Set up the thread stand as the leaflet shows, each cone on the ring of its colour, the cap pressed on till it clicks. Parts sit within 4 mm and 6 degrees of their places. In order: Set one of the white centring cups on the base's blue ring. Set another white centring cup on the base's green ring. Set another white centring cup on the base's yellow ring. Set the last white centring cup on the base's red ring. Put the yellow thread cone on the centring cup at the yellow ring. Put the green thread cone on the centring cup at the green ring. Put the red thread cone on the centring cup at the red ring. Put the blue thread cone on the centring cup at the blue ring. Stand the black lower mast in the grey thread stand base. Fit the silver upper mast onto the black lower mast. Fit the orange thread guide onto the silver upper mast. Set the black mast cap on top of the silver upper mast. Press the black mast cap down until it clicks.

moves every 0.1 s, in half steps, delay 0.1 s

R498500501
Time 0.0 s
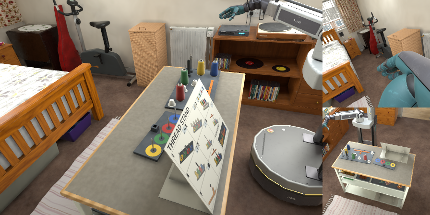C536 R608601651421553468459495591093t515490622i521603619m504605623r487605619l472601598e671583620

hold
Ri501500500r500493502l500498501
Ri502500500m501500500r500464501l501481507
Rm502500500r501442485l504457503
Ri502500500m502500500r503438464l509439482
Rr504459461l509450468
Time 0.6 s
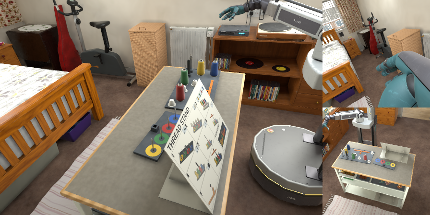C536 R608601651421552468459495591093t515490622i523603619m505605623r487560616l474572605e671583620

Rr503482471l507472470
Rl503492483
hold
R487502488t500504500i500497501m500496500r500500497l501500497
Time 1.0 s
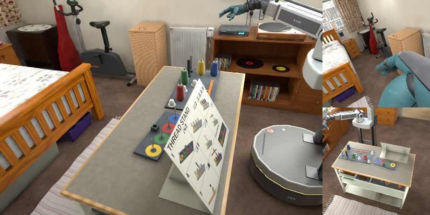C536 R608601651421552468459495591093t515490622i524603619m506605623r491532581l481533574e671583620

R470502464499504498500t500507500i500494502m500493500
R450500442500506496500t500510500i500491503m500490500l501500499
R436498426500506496500t500511500i500492502m500489500
R429500418501508497500t500511500i500491502m500489500
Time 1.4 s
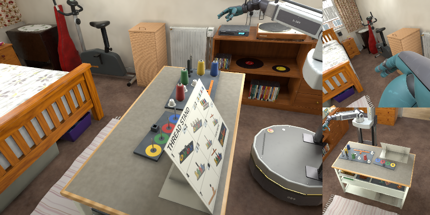C536 R602601643421554470461496592087t515497622i524598621m506599623r491532578l481533571e666582613

R427500414501508497500t500512500i500491501m500489500
R427500414500508496500t500510500i500490501m500489500
R427500414499508496500t500508500i500489500m500489500
R427500414499506496500t500506500i500494500m500495500
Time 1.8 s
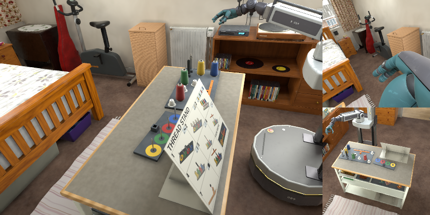C536 R584601623421557475468496595058t515511622i524585623m506583623r491532578l481533571e650581590

R427500414500506496500t500505500i500495500m500495500
R427500414501508497500t500498500i500499500m500498500
R431500413499508498500t500506499i499492500m500491499r500499497l501499498
R439500410499508496500t500497500i500498500m500499500r500500499l501500500
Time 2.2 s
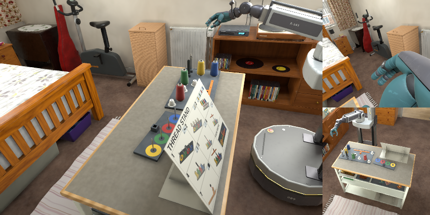C536 R571601606421558480472496596048t515516622i524579623m506578623r491532578l481533571e640580577

R443500406499508496500t500501500
R450500401499508496500t500503500i500499500m500500499
R458500398499506496500t500502500i500501500m500502500
R465500396500506496500
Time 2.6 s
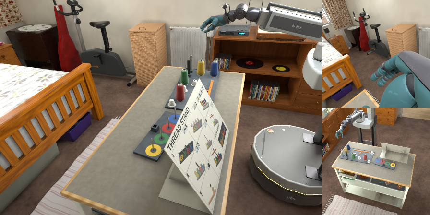C536 R558601585422560485479497598045t515516622i524576623m506576623r491532578l482532570e629579558

R467500395500508496500
R467500395499508496500
R467500395499506496500
R467502395499506496500
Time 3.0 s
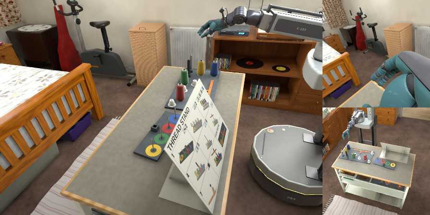C536 R550601559423563490485497599044t515518622i524577623m506577623r491532578l482532570e619578532

R468502397499506496500
R468508397498508494500
R469520399498508494500
R473546416498508494500
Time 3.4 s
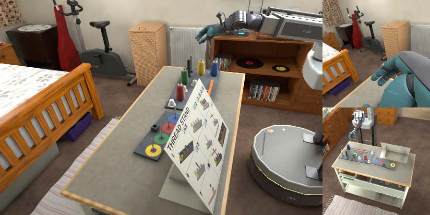C536 R544602538424565494490498600044t515518622i524577623m506577623r491532578l482532570e612577516

R479576439498508494500
R487598464499508496500
R495606487499508496500
R499608498498508494500
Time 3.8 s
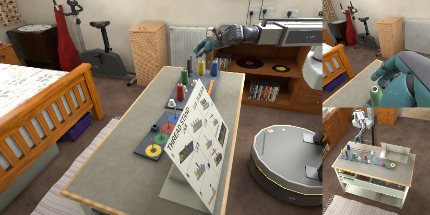C536 R540620523426567499498499600044t515518622i524577623m506577623r491532578l482532570e604593501

R499610503498508494500
R499606503498506494500
R499598503499506496500
R499578503499506496500
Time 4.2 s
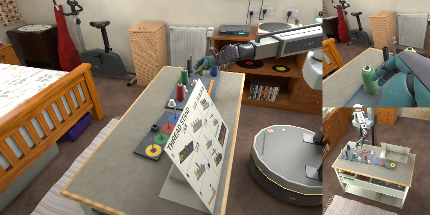C536 R540641523428569502503500600044t515518622i524577623m506577623r491532578l482532570e602607500

R501554502499504496500
R501528502
R501510502
R499502503
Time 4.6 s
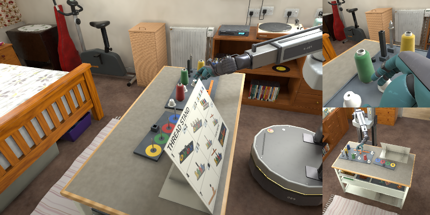C536 R540653523429571504506500600044t515518622i524577623m506577623r491532578l482532570e600617499

hold
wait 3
R500498504
hold
hold
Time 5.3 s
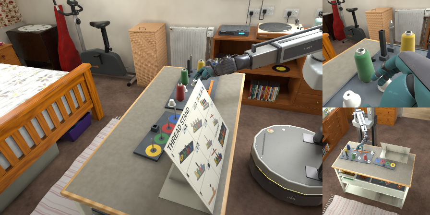C536 R540654523429571504506500600044t515518622i524577623m506577623r491532578l482532570e600617499

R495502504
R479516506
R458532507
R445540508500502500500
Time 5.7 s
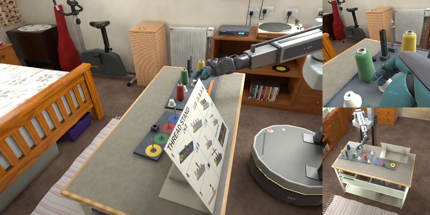C536 R538655524430571504506500600044t515518622i524577623m506577623r491532578l482532570e598618500

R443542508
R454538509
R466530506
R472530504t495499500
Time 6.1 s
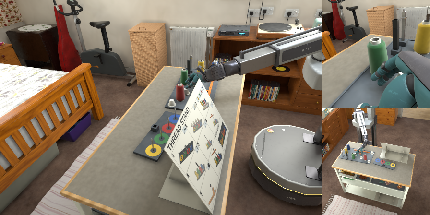C536 R527663525429571505507500600044t520519622i524577623m506577623r491532578l482532570e587625500

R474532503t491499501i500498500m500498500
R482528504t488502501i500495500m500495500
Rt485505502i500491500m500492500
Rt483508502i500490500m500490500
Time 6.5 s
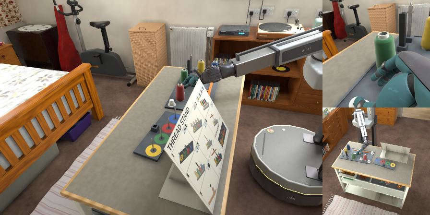C536 R522666525428570504506501600040t532521620i524575623m506575623r491532578l482532570e583628501

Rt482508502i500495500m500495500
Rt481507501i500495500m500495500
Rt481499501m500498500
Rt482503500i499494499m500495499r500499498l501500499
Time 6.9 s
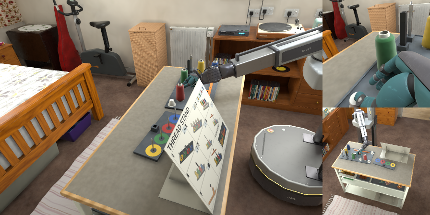C536 R522666525428569504506501600023t534529621i524567623m506567623r491532578l482532570e582628501

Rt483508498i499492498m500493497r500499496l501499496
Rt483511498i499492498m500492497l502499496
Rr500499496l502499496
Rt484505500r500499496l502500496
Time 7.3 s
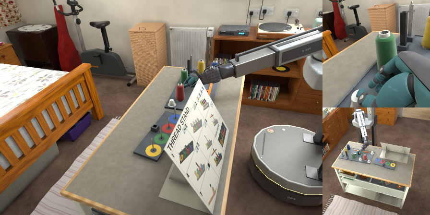C536 R522666525428570504506501600008t534536618i523558622m506560621r492531575l482531567e582629500

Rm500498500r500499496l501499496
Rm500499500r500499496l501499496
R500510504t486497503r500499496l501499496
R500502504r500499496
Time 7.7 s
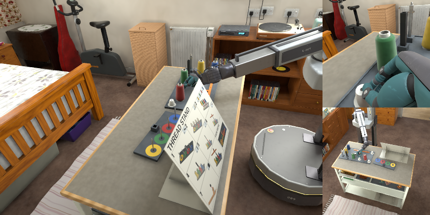C536 R522666526429570505507500600000t531545615i523556621m506556620r492530571l483530562e582629500

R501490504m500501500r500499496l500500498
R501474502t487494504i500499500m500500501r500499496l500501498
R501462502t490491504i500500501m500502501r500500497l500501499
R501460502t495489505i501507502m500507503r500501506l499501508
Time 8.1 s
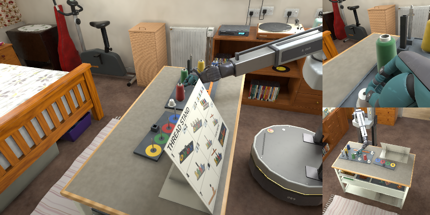C536 R522664526429571505507500600000t520542617i523556621m506557620r492528567l483530559e582626500

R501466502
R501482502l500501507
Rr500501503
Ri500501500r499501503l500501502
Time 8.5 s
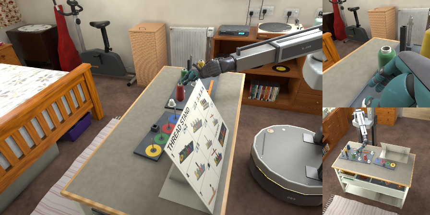C536 R522657526430571505507500600017t515531622i524563623m506563623r492530574l482531566e582620500

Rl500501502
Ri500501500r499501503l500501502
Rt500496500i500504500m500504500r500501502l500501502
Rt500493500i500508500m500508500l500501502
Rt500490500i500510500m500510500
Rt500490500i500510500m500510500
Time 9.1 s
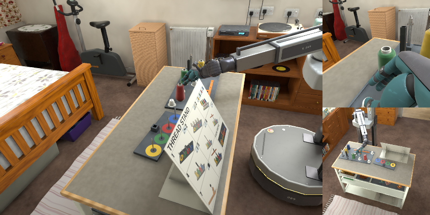C536 R522657526430571505507500600027t515527622i524568623m506569623r491531578l482533569e582620500

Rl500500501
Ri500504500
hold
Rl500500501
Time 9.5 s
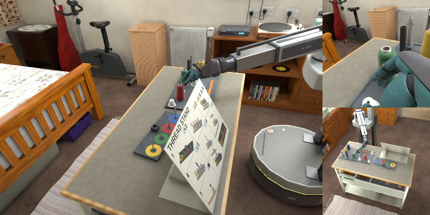C536 R522657526430571505507500600043t515519622i524577623m506577623r491531578l482533569e582620500

hold
R499502503
R489514498500500496500
R481530494498498490500
R482536496
R489536500499500496500
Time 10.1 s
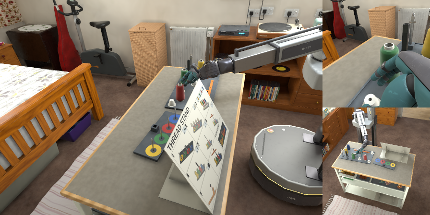C536 R520660525432573504506500600044t515518622i524577623m506577623r491531578l482533570e579622500

R496532501
R498528501
R499516503
hold
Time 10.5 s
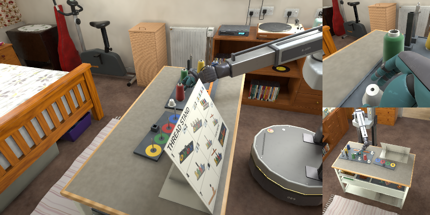C536 R519667524433574504506500600044t515518622i524577623m506577623r491531578l482533570e577627499

hold
R501500502t500504500i500494500m500496500
Rt500508500i500490500m500493500
Rt500511500i500488500m500490500
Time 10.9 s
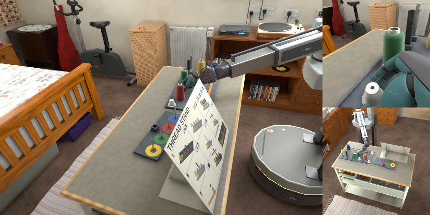C536 R519668524433574504506500600040t515520622i524574623m506575623r491531578l482533570e577628500

Rt500510500m500495500
Rt500504500i500495500m500494500
Rt500503498i500496499m500497499
Rt500508497i499493499m500494498r500499497l501499498
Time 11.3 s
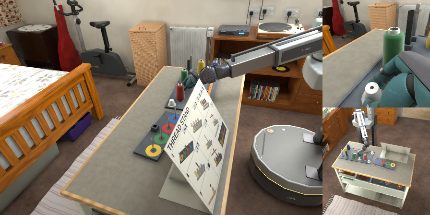C536 R519668524433574504506500600027t515526623i524566623m506569624r491531578l482533570e577628499

Rt501515494i499492498m500493496r500499496l501499496
R499494503t501516495m500493497r500499496l502499496
R499484503t502517495i499491498m500493498r500499496l502500496
R501472502t502516495r500499496l502500496
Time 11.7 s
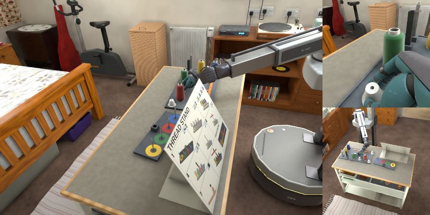C536 R518667524433574504506500600024t515527622i524565623m506567622r491530575l483531566e577627500

R501460502r500499496l501499496
R501458502r500499496l500499496
R499464503m500492497r500499496l500499496
R499474503
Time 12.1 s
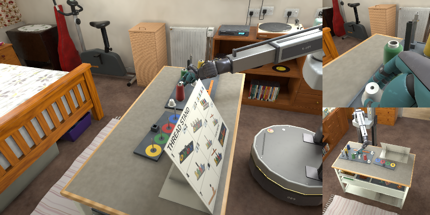C536 R519659524433574504506500600024t515527622i524565623m506568623r492529571l483531561e577621500

Rr500499496l500500497
Rr500500496
hold
hold
R512486491500490500500r500500497
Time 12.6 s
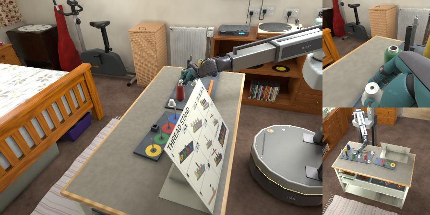C536 R519657525433574504506500600024t515527622i524565623m507567623r492528566l483531557e577618500

R527474481500480500500
R541464474500472500500
R546458468500466500500
R538460460500462500500
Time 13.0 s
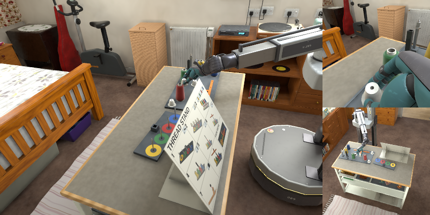C536 R525651519434575493490500599024t515527622i524565623m507567623r492528565l483531556e590612501

R527468453500462500500
R515478443500462500500
R503488435498462501500t503516495r500501498
R491494431498462501500
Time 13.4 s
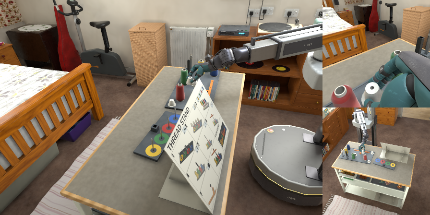C536 R530645507438575475462500593024t515527622i524565623m507567623r492528565l483531556e599608500

R486498428500462500500
R483500427500462500500
R482500428499462498500
R478500429497462499500
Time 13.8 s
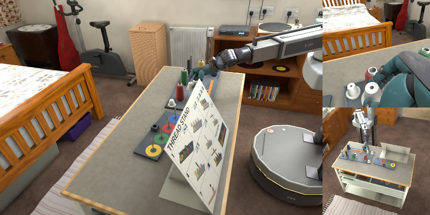C536 R528644490448575459438500578024t516527622i524565623m507567623r492529564l483531556e597607496

R474500435498462501500
R461500446500462500500
R447500456500462500500
R437500468498464501500
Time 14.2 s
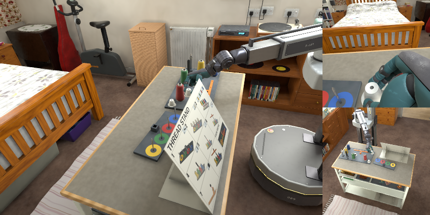C536 R523644477460575448421500561024t516527622i524565623m507567623r492529564l483531556e591607495

R437500479497470499500
R451498488499476498500
R467498493500484500500
R482498498498492501500
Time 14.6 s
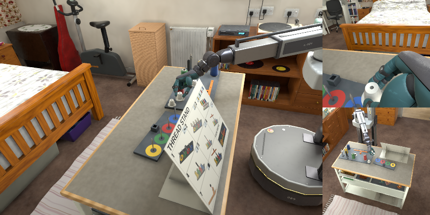C536 R512645471473575440409501541024t516527622i524565623m507567623r492529564l483531556e576607497

hold
R499500503
hold
hold
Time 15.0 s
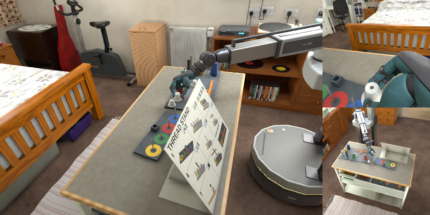C536 R509644470475575439407501538024t516527622i524565623m507567623r492529564l483531556e573607498

hold
R494504485
R487506466
R484508457501500502500
R485508459
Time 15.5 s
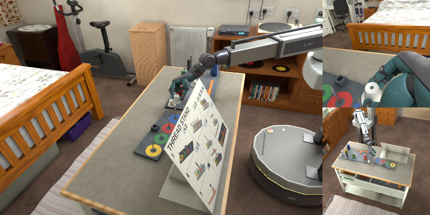C536 R508645465475575439407500538024t516527622i524565623m507567623r492529564l483531556e572608495

R488506468
R492504478
R494506489
R497508499
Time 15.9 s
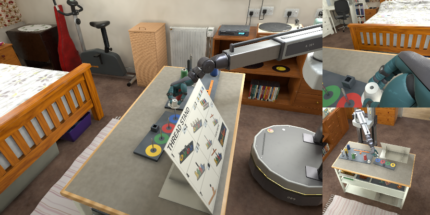C536 R505647458475575439407500538024t516527622i524565623m507567623r492529564l483531556e569609488

R499508503
R501508504
R501510502
R499516503
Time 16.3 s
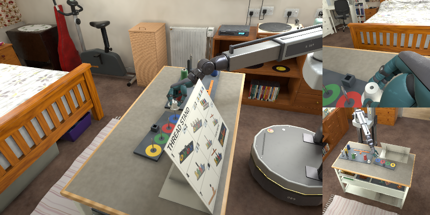C536 R505649458475575439407500538024t516527622i524565623m507567623r492529564l483531556e569611488

R499528503
R501540502
R501548502
R499550503
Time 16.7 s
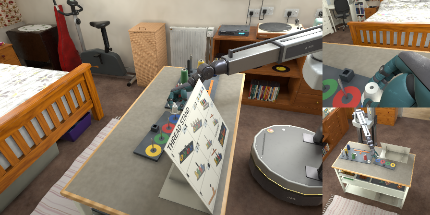C536 R505658458475575439407500538024t516527622i524565623m507567622r492529564l483531556e569619488

R499544503t501515496i498490498m499493498
R501534502
R501524502
R499516503t501512497i499493499m500495499
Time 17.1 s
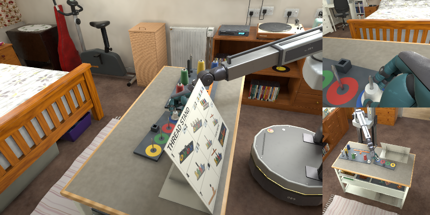C536 R505666458475575439407500538024t516526622i524564623m506566623r492529564l483531556e569626488

R499508503t501504499i500498500m500499500r500500499
Rt500501500i500501500m500501500r500501500
R501502502t500500499i500502500r499500500
Rm500502500r499500500
Rt500499500i500501500m500502500r500500499
